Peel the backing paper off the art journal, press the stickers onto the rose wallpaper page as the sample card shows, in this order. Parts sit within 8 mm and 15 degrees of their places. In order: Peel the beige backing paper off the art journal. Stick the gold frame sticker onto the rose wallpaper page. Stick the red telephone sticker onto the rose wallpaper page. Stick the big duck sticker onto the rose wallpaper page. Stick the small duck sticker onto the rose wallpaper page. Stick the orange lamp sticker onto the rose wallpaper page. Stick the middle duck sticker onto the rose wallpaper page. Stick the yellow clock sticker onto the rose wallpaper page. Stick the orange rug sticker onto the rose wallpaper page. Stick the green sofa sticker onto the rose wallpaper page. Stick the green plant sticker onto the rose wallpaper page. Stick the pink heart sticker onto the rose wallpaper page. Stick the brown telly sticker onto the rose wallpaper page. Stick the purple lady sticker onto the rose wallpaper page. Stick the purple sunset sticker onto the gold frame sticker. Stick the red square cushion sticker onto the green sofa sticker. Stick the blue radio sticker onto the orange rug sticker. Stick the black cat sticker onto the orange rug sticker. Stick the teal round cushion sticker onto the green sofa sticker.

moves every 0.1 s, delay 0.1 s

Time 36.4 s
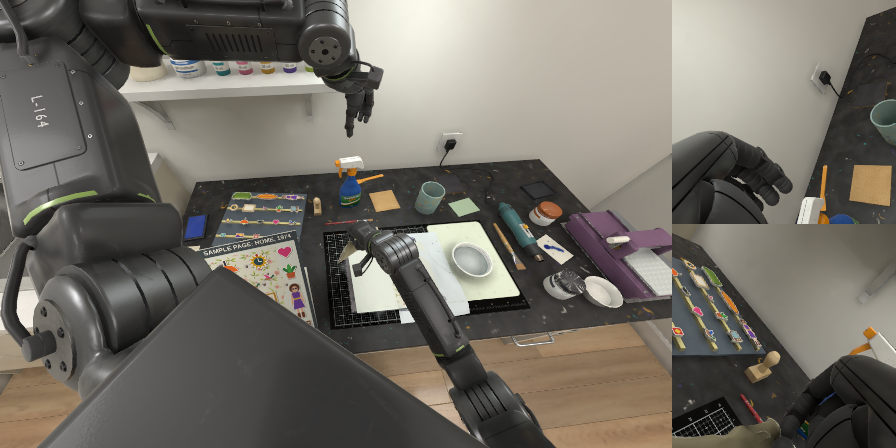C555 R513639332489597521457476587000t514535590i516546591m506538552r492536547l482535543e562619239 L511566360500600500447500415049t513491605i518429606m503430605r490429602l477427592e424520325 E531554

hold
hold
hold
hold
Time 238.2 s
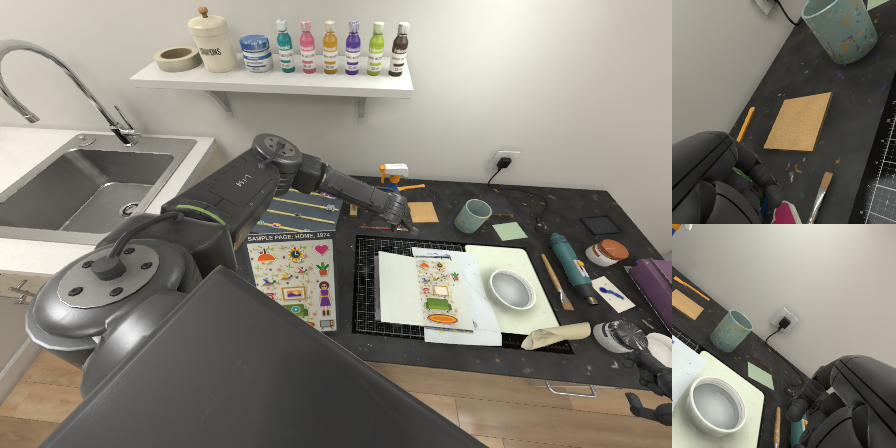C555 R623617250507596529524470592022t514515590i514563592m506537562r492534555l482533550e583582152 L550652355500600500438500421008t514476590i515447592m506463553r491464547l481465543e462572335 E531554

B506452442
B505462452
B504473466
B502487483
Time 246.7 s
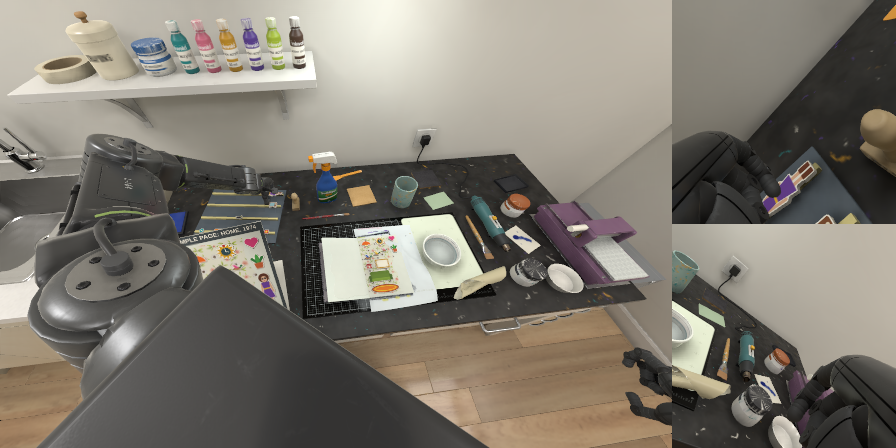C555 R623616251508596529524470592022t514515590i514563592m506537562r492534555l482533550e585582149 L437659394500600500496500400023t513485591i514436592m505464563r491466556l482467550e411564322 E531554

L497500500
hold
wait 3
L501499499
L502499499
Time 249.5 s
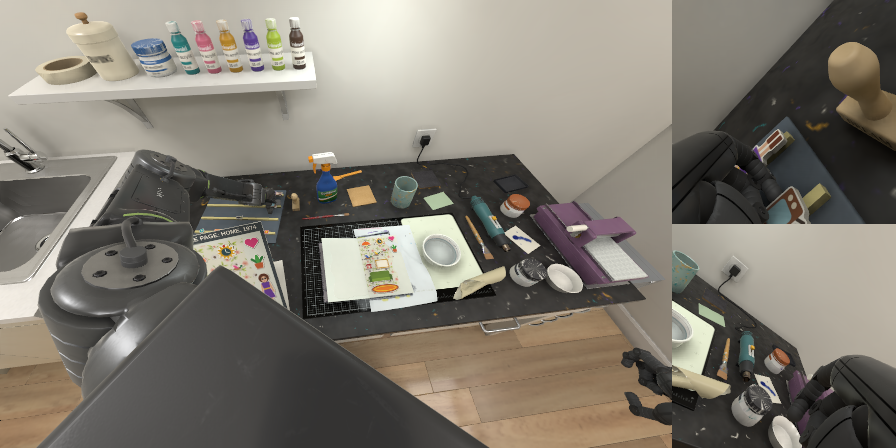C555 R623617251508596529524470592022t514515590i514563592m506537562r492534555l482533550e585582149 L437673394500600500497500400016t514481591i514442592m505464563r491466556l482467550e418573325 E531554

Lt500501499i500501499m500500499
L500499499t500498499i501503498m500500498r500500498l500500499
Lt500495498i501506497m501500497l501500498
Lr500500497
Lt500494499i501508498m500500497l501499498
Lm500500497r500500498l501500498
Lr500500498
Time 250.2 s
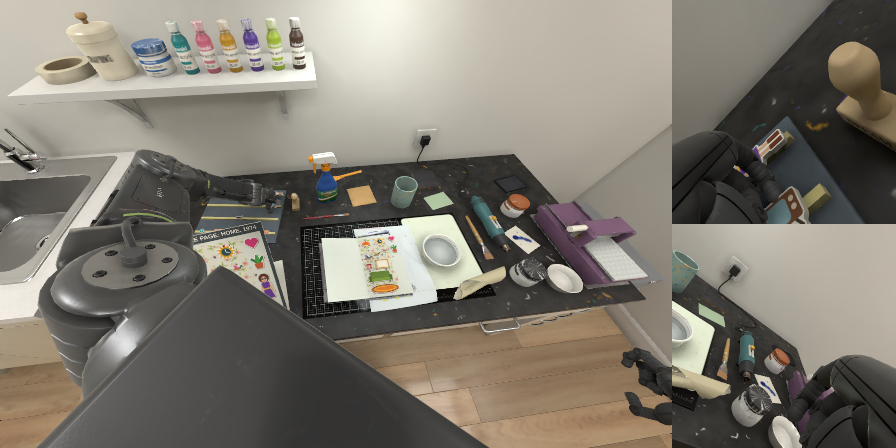C555 R623616251508596529524470592022t514515590i514563592m506537562r492534555l482533550e585582149 L437673394500600500497500400014t514480590i514443591m506464559r491466553l483467548e418573325 E531554

Lt501494498m500500497r500500498l500500498
Lr500500498l500500498
hold
L500498499i501508497m500500498r500500498l500499498
L500494499
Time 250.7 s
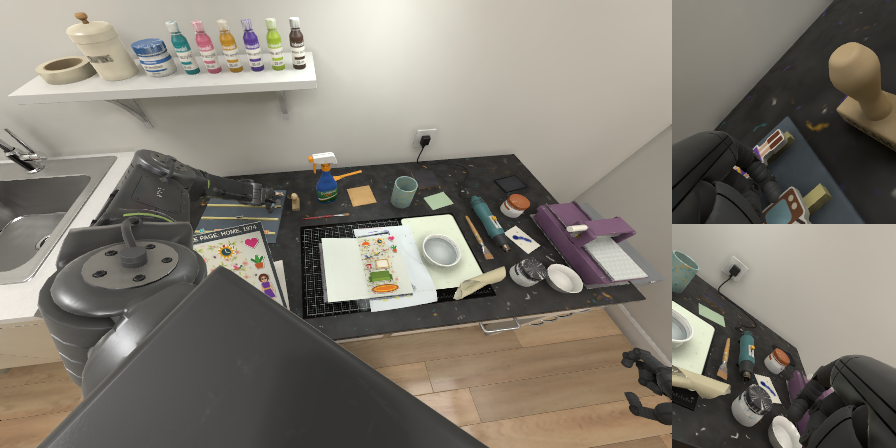C555 R623617251508596529524470592022t514515590i514563592m506537562r492534555l482533550e585582149 L437673394500600500497500400013t514479591i514443592m505463555r492466550l482467544e418573325 E531554

L500488499
L500476499m500499499r500499499l500499499
L503466498
L511456493
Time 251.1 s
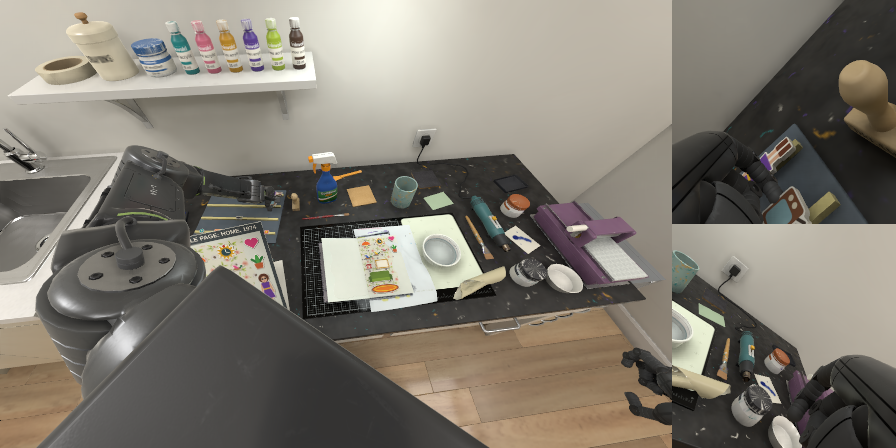C555 R623617251508596529524470592022t514515590i514563592m506537562r492534555l482533550e585582149 L437667394500600500498500400014t515479591i514443592m505463553r492466548l482465543e415569324 E531554

L523452487500499500500
L537456480500498500500r500499499
L548462476500497500500
L555469473500497500500
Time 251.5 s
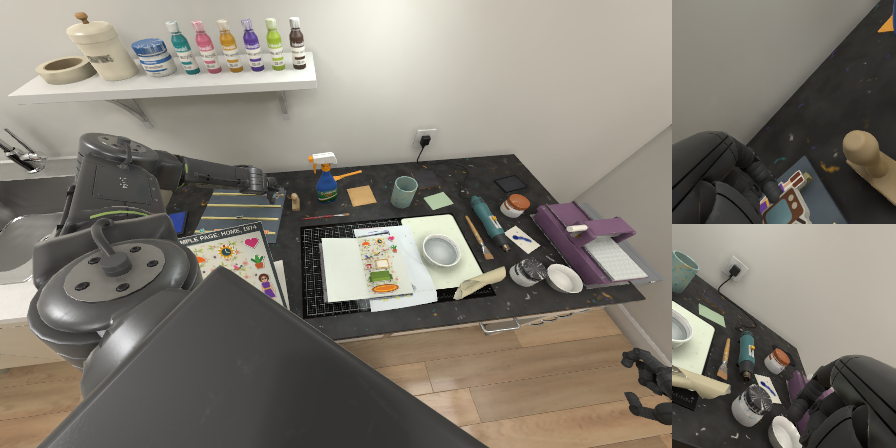C555 R623616251508595529524470592022t514515590i514563592m506537562r492534555l482533550e585582149 L447653390500600500500500400014t515479591i514443592m505463553r492465548l482465543e409562321 E531554

L559474472500497500500e506493506
L561478472500497500500
L563483472500497500500
L564488472500496500500
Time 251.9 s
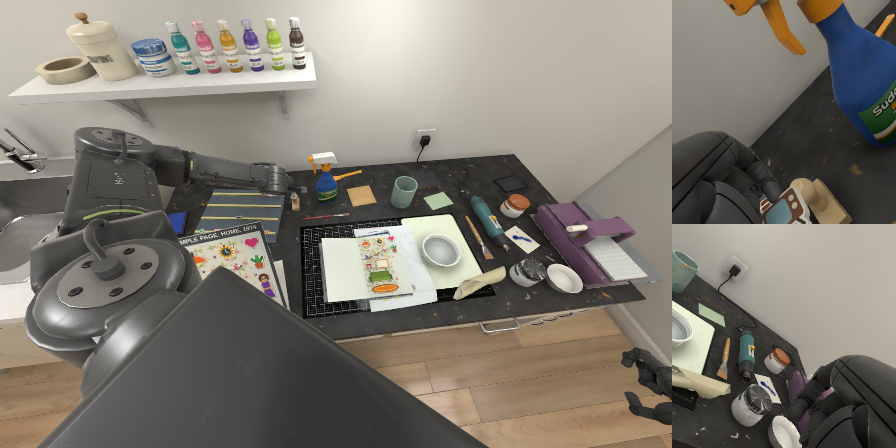C555 R623617251508596529524470592022t514515590i514563592m506537562r492534555l482533550e585582149 L463647382500600501503501400014t515479591i514443592m505463553r492465547l482465543e410561323 E531554

L564494473499496499500
L563502474499496499500e542512522
L560508477500496500500
L552512481500496500500
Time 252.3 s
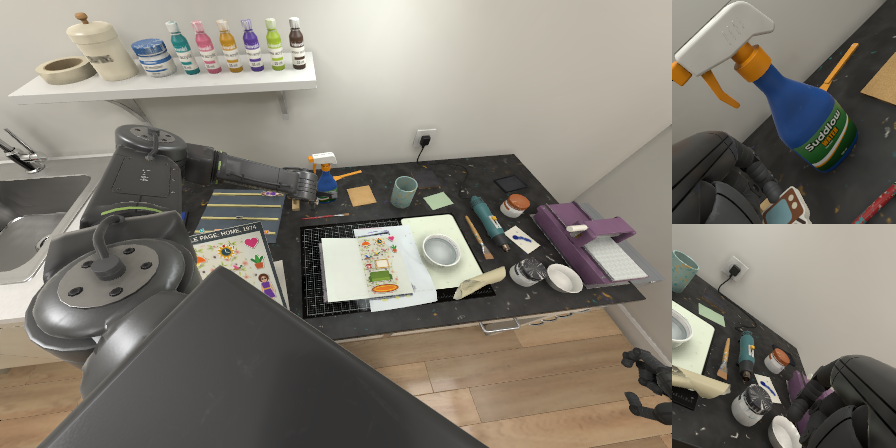C555 R623617251508596529524470592022t514515590i514563592m506537562r492534555l482533550e585582149 L483645374500600500507500400014t515479591i514443592m505463553r492465547l482465543e420563329 E531554

L543513485
L531511489
L521509492500499500500
L512505495
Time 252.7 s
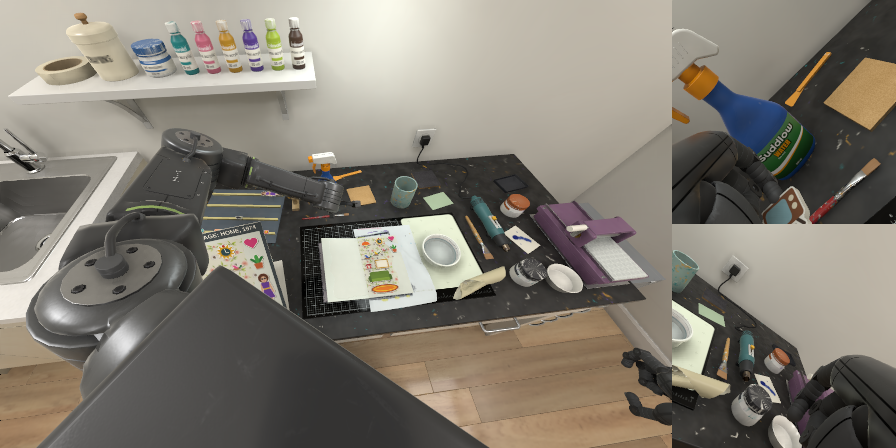C555 R623617251508596529524470592022t514515590i514563592m506537562r492534555l482533550e584582149 L497650369500600500510500401014t515479591i514443592m505463553r492465547l482465543e434569334 E531554

hold
hold
hold
hold
hold
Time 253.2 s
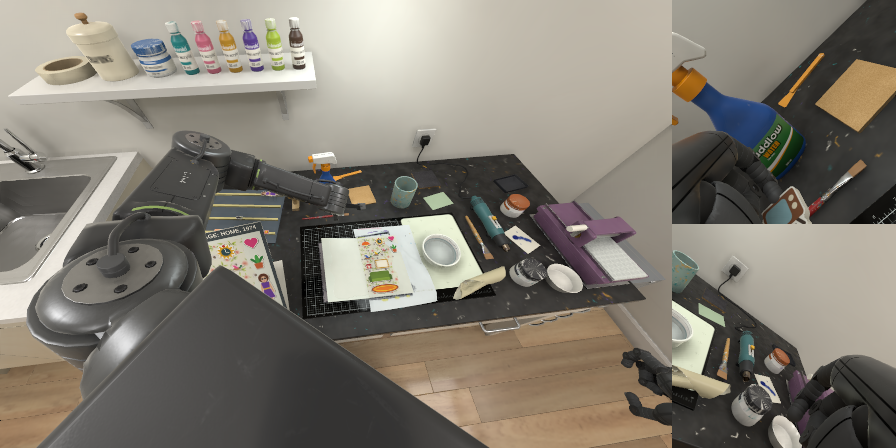C555 R623617251508596529524470592022t514515590i514563592m506537562r492534555l482533550e585582149 L499650368500600500511500401014t515479591i514443592m505463553r492465547l482465543e436569334 E531554

hold
L498500500
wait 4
B499497500
Lt499495498m500500499r500499499 B497490500
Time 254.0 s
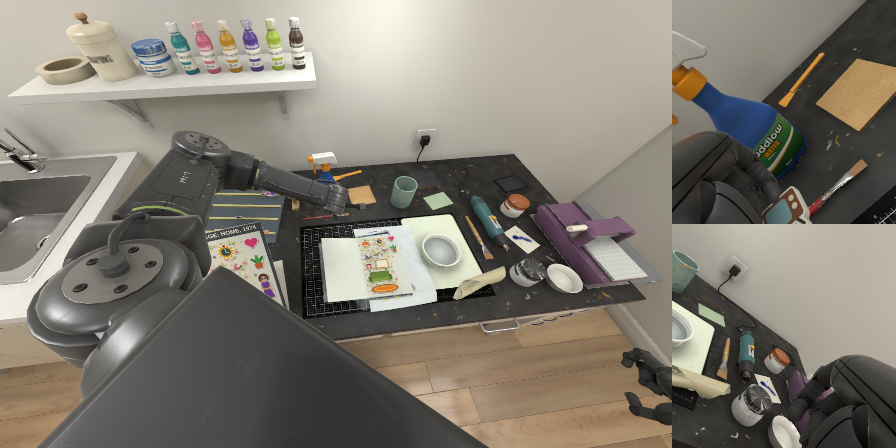C555 R623617251508596529524470592022t514515590i514563592m506537562r492534555l482533550e585582148 L499650369500600500511500401014t515479591i514443592m505463553r492465547l482465543e436569334 E531554

B495480500
B492469500
B490459500
B488451501
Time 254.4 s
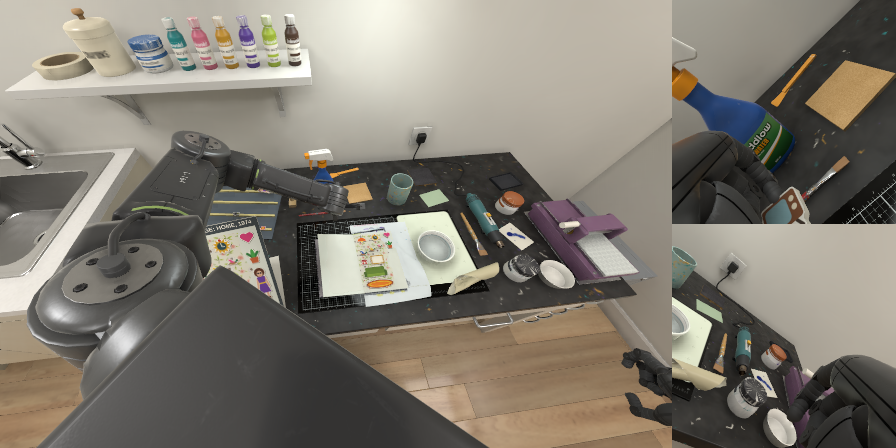C555 R623616250508596528524471592022t514515590i514563592m506537562r492534555l482533550e586582147 L499651368500600500511500401014t514479591i514443592m505463552r492464547l482465543e437569333 E531554

B486444501
B484440501
B484437500
B484436500
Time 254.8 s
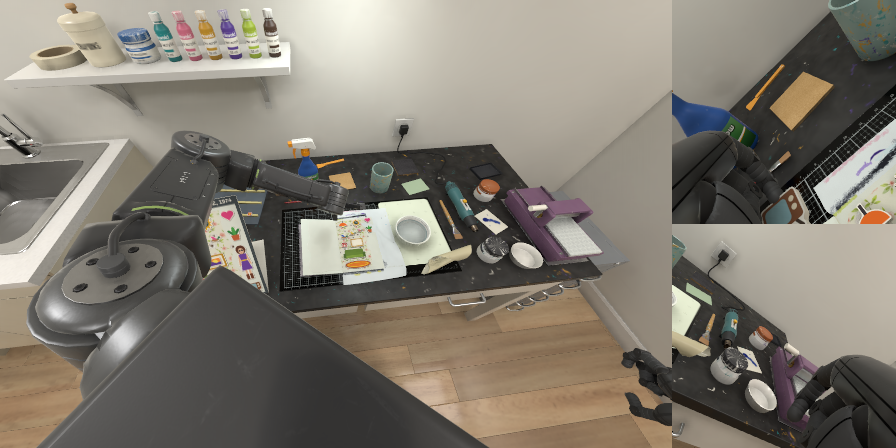C555 R623617250508596529524470592022t514515590i514563592m506537562r492534555l482533550e587582146 L499650368500600500511500401014t514479591i514443592m505463552r492464547l482465543e438569331 E531554

B484438501
B485441501
B486446500
B488453500
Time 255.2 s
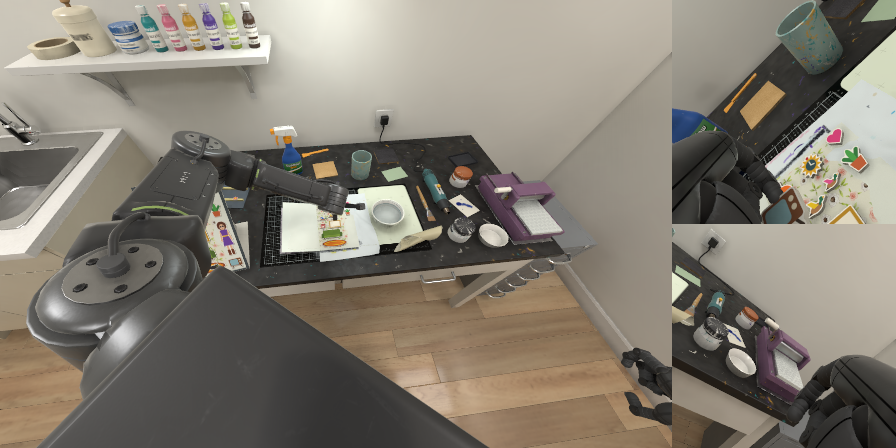C555 R623617251507595529524470592022t514515590i514563592m506537562r492534555l482533550e584583149 L498650369500600500511500401014t514479591i514443592m505463552r492464547l482465543e435569335 E531554

B490462500
B493471500
B495482500
B498493501
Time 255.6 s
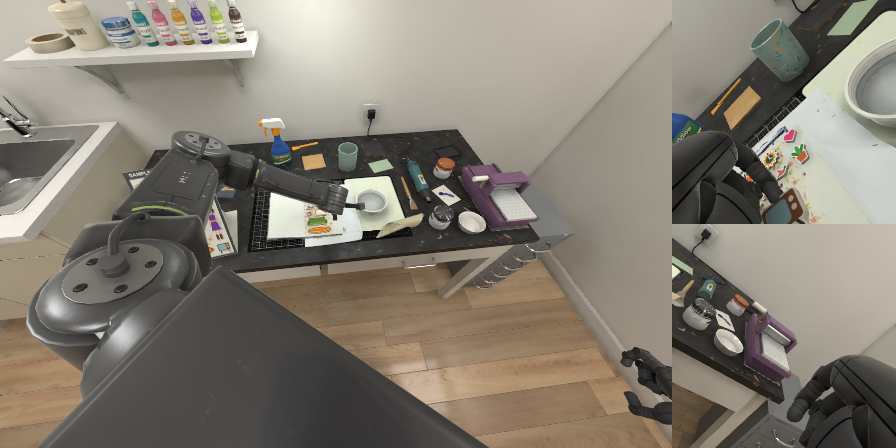C555 R622617251507595529524470592022t514515590i514563592m506537562r492534555l482533550e584583149 L498650369500600500511500401014t514479591i514443592m505463552r492464547l482465543e435570335 E531554

hold
L497500501
hold
hold
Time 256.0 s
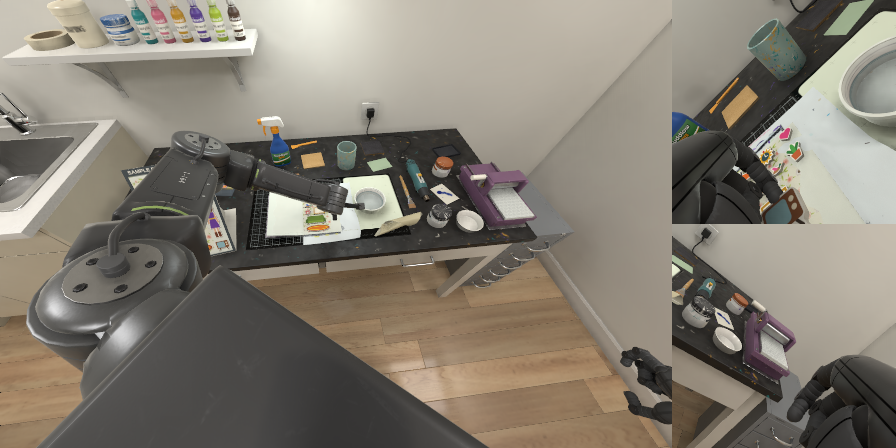C555 R623616251508596529524470592022t514515590i514563592m506537562r492534555l482533550e585582148 L498651369500600500511500401014t514479591i514443592m505463552r492464547l482465543e436569334 E531554

hold
hold
hold
hold
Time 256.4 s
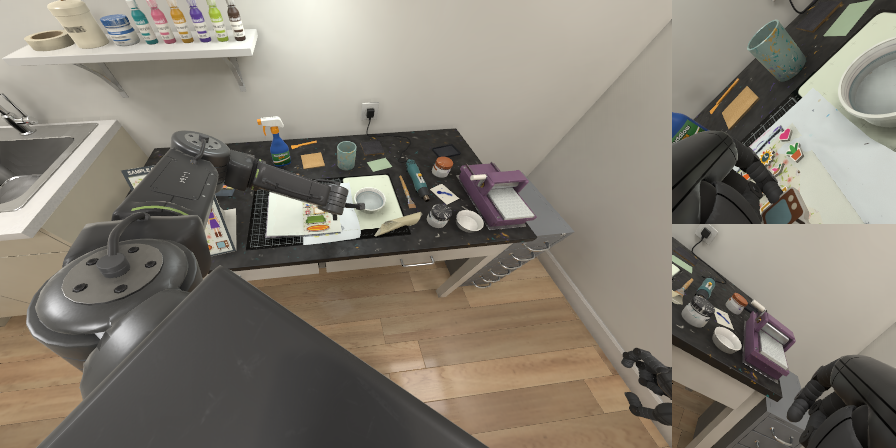C555 R623617251508595529524470592022t514515590i514563592m506537562r492534555l482533550e584582149 L498650369500600500511500401014t514479591i514443592m505463552r492464547l482465543e435569334 E531554

L499504499
L500510499
L501519499
L501528499
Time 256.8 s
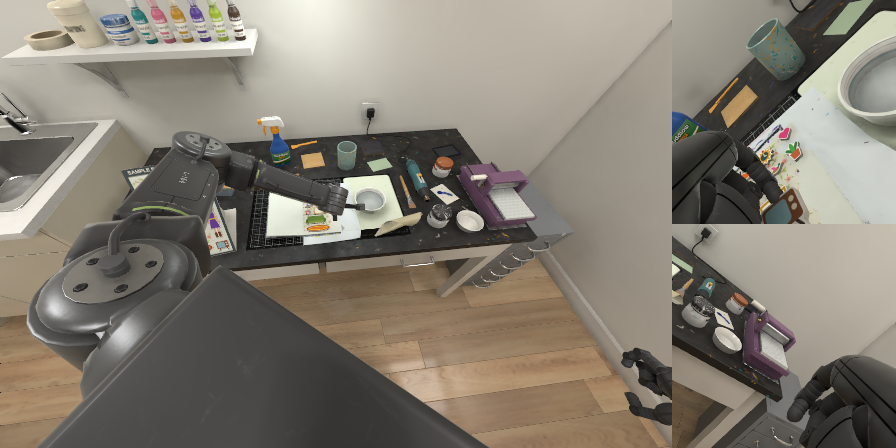C555 R623617251508595529524470592022t514515590i514563592m506537562r492534555l482533550e585582149 L499652369500600500511500401014t514479591i514443592m505463552r492464547l482465543e436571334 E531554

L502533499500499499500
L502536498
L501533498
L501530498e515515498
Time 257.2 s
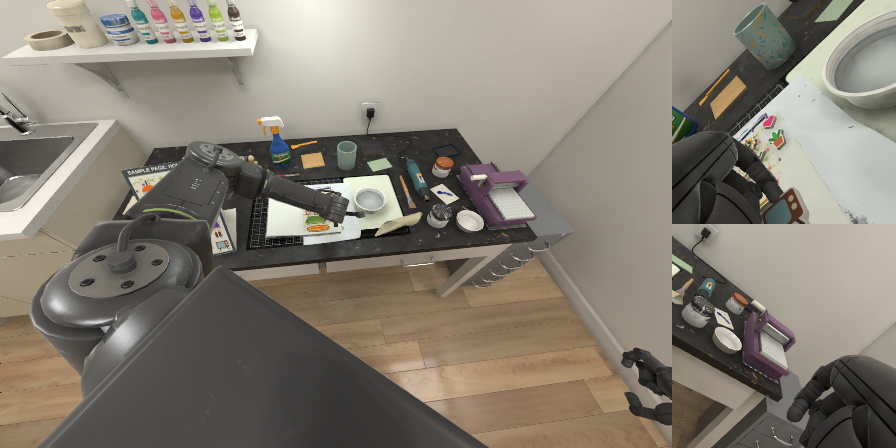C555 R623617251508596529524470592022t514515590i514563592m506537562r492534555l482533550e585582149 L499663368500600500511500401014t514479591i514443592m505463552r492464547l482465543e440577333 E531554

L501525499
L500520499
L500515499
L499511499t500496499i501506497
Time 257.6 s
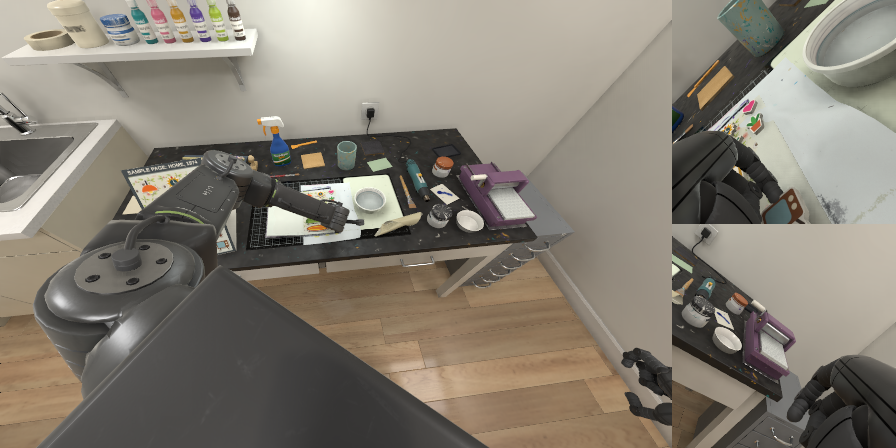C555 R623617251508596529524470592022t514515590i514563592m506537562r492534555l482533550e584582149 L500671368500600500511500401014t514479591i514443592m505463552r492464547l482465543e444580332 E531554

Lt500499499i500502499
Lt500501500i500499500
Lt500502500i500499500
Lt500502500i500498500
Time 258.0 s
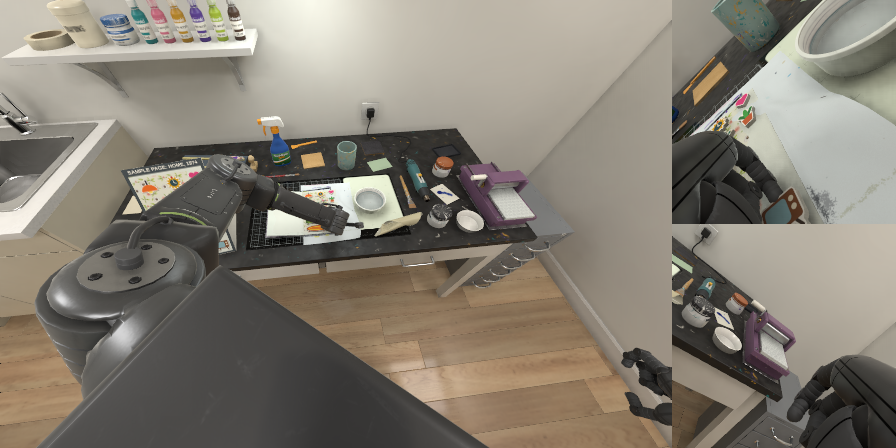C555 R623617251508595529524470592022t514515590i514563592m506537562r492534555l482533550e585582149 L500673368500600500511500401015t514480591i514442592m505463552r492464547l482465543e444581332 E531554

Lt500503500i500498500
L499500500t499504500i499496500
Lt499503500
Lt499500500
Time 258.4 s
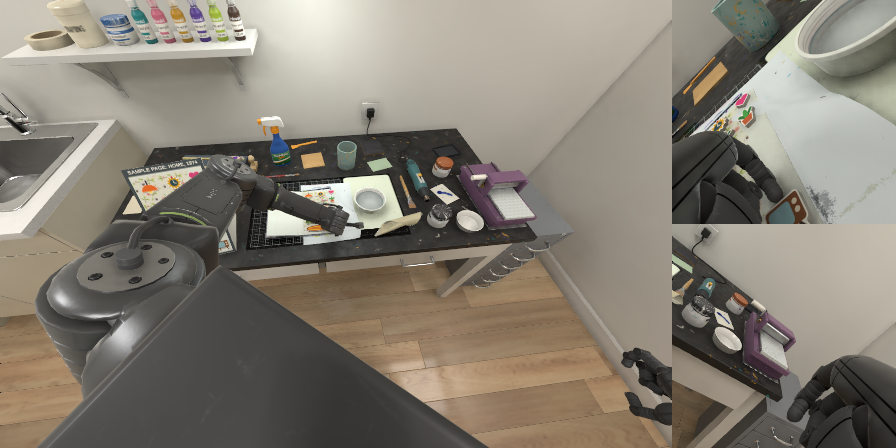C555 R623617251508596529524470592022t514515590i514563592m506537562r492534555l482533550e585582149 L500673368500600500511500401019t514483591i514440592m505463552r492464547l482465543e444581332 E531554

Lt500499500i499498501
hold
L499496500
L499493500t501497500i500502500m500501510r500502509l500502507
L499492500t502495500i501505500
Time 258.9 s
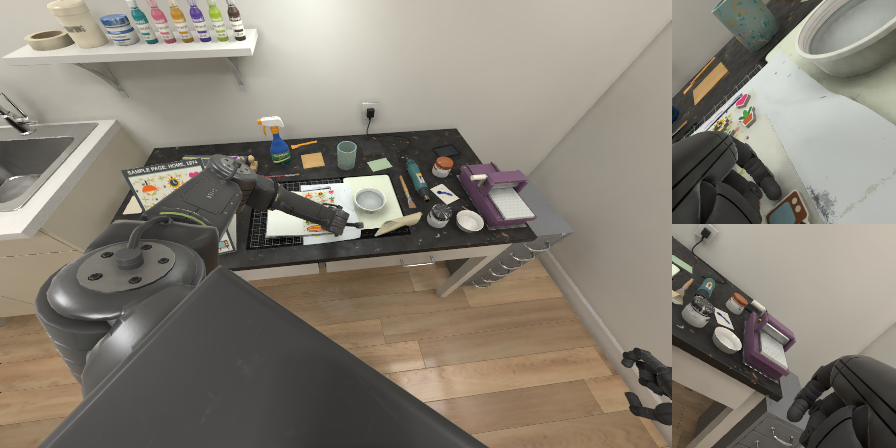C555 R623617251508595529524470592022t514515590i514563592m506537562r492534555l482533550e585582149 L500673368500600500511500401021t513484591i513438592m505463552r492464547l482465543e444581332 E531554

L500493499t501495500i501506500
Li501506500
Li500506500
Lt500499500
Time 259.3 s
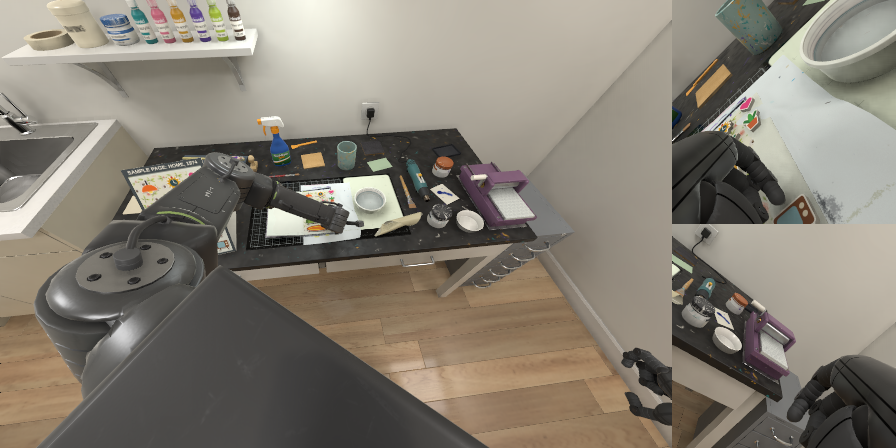C555 R623616251508595529524470592022t514515590i514563592m506537562r492534555l482533550e585582149 L500670368500600500511500401012t514478591i515445592m505464562r492466556l482467550e443580332 E531554

L499501500t500498500
L499503500t500497500
L499506499t500496500
L499507499t500499499i500503499r500500499
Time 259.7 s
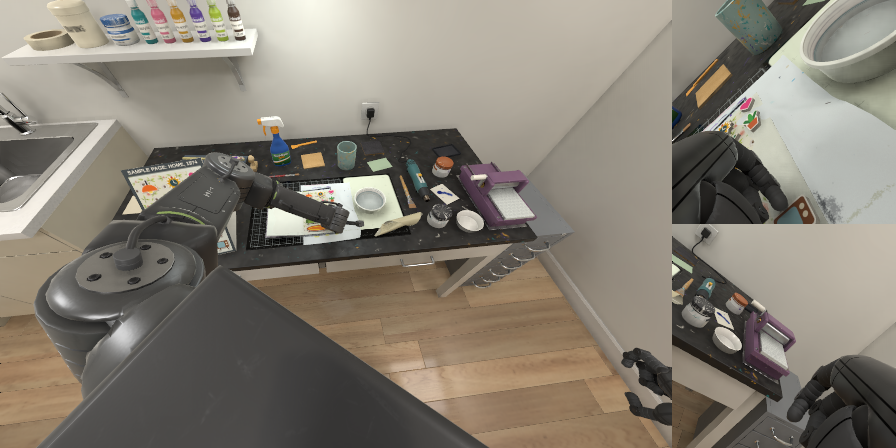C555 R623617251508595529524470592022t514515590i514563592m506537562r492534555l482533550e585582149 L500671368500600500512500401008t514476591i515448592m505464562r492466556l482467550e444581332 E531554

L499508499t500499499i500500499r500501500
Li500501499
Lt501497499i501503499m500500499r500500499l501500499
Lt501495499i501506499m500500497r500500497l501500498
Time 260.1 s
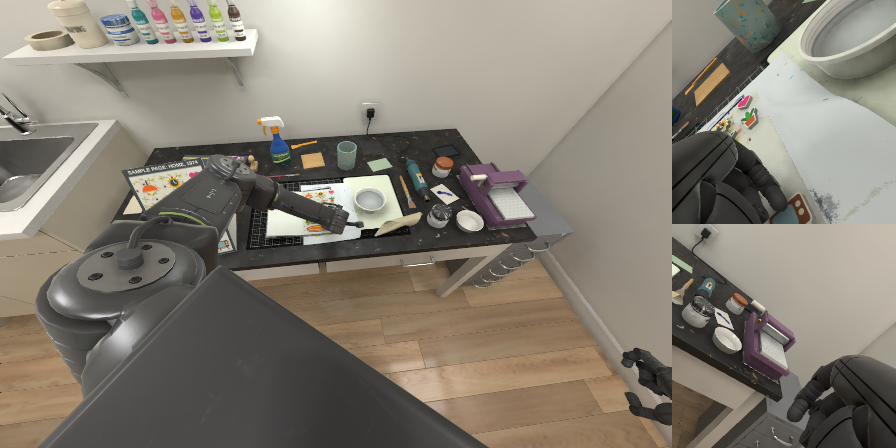C555 R623617251508595529524470592022t514515590i514563592m506537562r492534555l482533550e585583149 L500672369501600500512500401006t514474589i515449590m505464562r492467555l482467550e444581332 E531554

Lt501495499
Lm500500497r500500498l501500498
L499504499i500500501m500500497r500500498l501500498
L499503499t500501501i499498502r500500498
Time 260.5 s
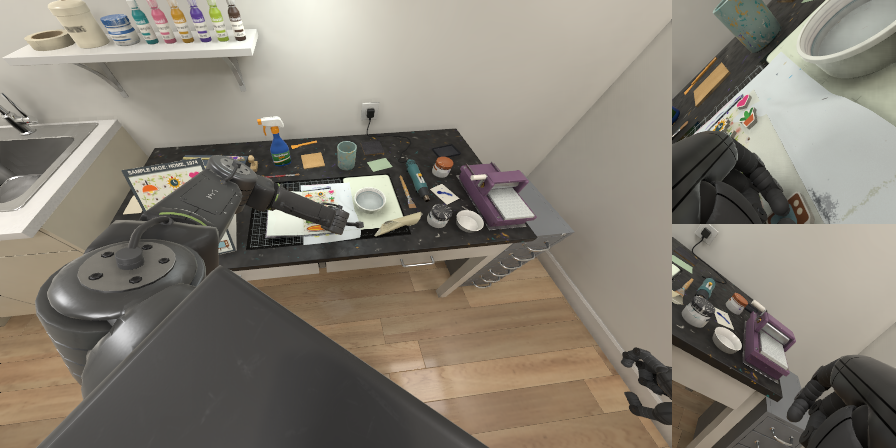C555 R623617251508595529524470592022t514515590i514563592m506537562r492534555l482533550e585582149 L500672369501600500512500401000t515470588i516454588m505464559r492466553l483467548e444582332 E531554

L499499498t500502502i499497503m500500497r500500498l500500498
L499493498i499496503m500499499r500499499l500499499
L499482499l499499500
L499470500m500500502l500499501e490482505
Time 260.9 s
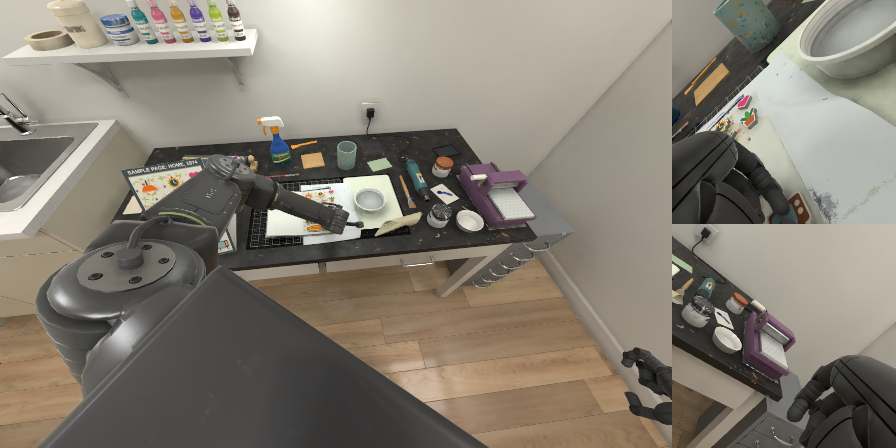C555 R623617251508596529524470592022t514515590i514563592m506537562r492534555l482533550e585582149 L500671368501600500511500401001t515471589i515451591m505463556r492466551l482466545e443581332 E531554

L496457503t499504501i499496500m500500503r499500501l500500501e484474506
L492448507500502500500t499509502i499491501m500500502r499500503l500500501
L486447514500504500500t499512501i499488500m500500502l500500501
L481450520500506500500t499510500i499491500m500500504r500499503l500500501
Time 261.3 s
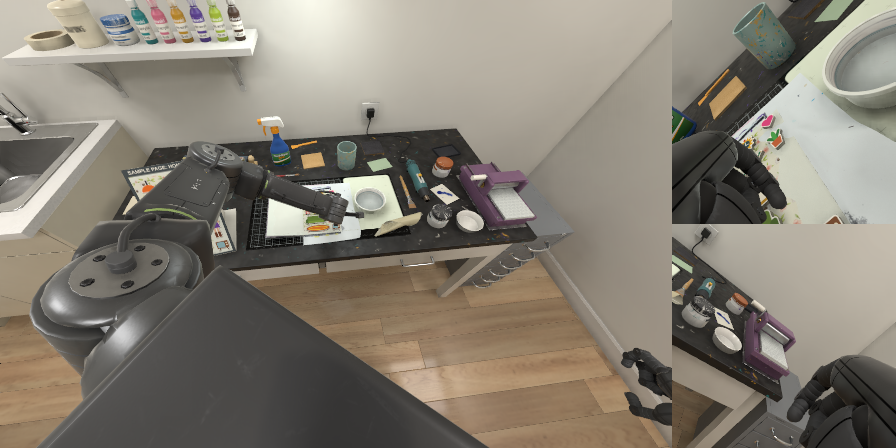C555 R623617251507595529524470592022t514515590i514563592m506537562r492534555l482533550e584582149 L498656370500600500510500400013t514479591i514442592m505463559r491466553l482466547e437572334 E531554

L480458521500506500500r500500502l500500501
L482465519500506500500l500500501
L486474514500505500500l500500501
L490482510r500500501l500500501
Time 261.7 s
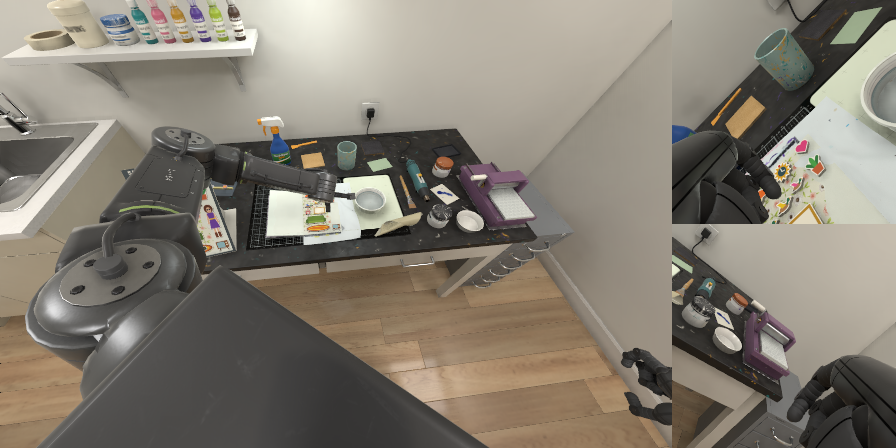C555 R623617251508595529524470592022t514515590i514563592m506537562r492534555l482533550e585582149 L492645377500600500503500400021t513484590i514438591m505463562r491466555l482466548e429565332 E531554

L494489506500502500500l500500501
hold
hold
hold
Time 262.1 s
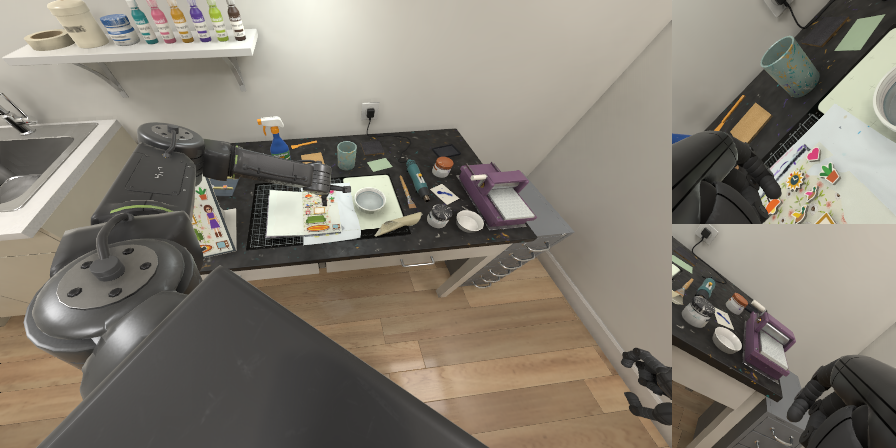C555 R623617251508596529524470592022t514515590i514563592m506537562r492534555l482533550e585582149 L491642378500600500502500400021t513484590i514438591m505463562r491466555l481466549e427564332 E531554

hold
hold
B502505501
B504513502
B507522504
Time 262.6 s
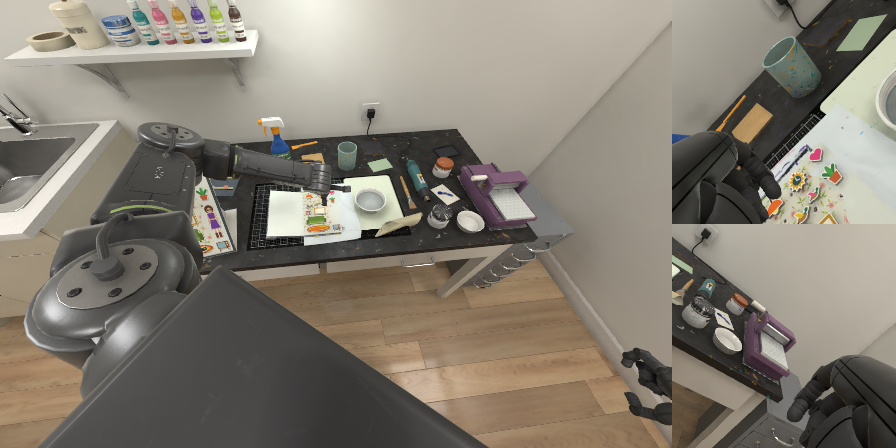C555 R623617251507595529524470592022t514515590i514563592m506537562r492534555l482533550e584583149 L491641379500600500502500400021t513484590i514438591m505463562r491466555l481466549e426564333 E531554

B510530506
B513538508
B516546510
B518553511
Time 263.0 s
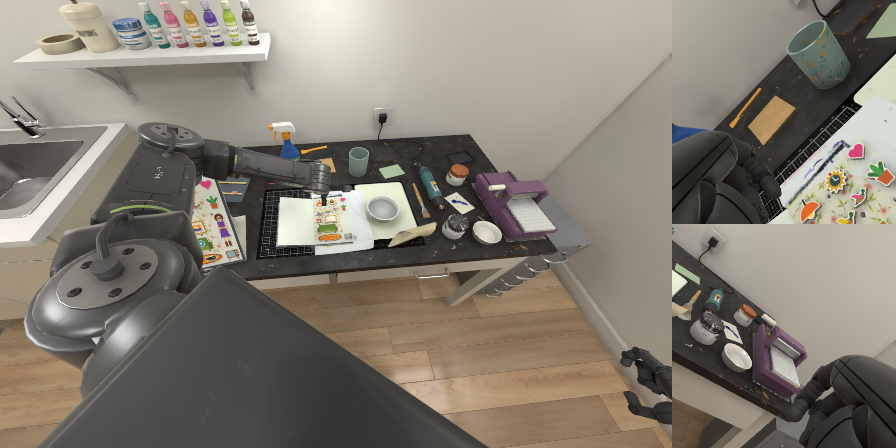C555 R623617251507595529524470592022t514515590i514563592m506537562r492534555l482533550e584583149 L491642379500600500502500400021t513484590i514438591m505463562r491466555l481466549e426564333 E531554

B519557512
B520561512
B521564513
B522566513
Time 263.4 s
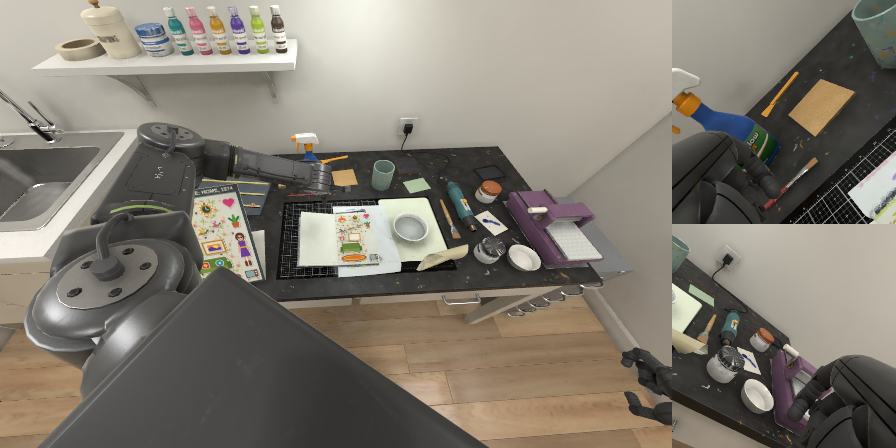C555 R623617251508595529524470592022t514515590i514563592m506537562r492534555l482533550e584583149 L491642378500600500502500400021t513484590i514438591m505463562r491466555l481466549e426564332 E531554

B522566513
B521565513
B520562513
B519558512
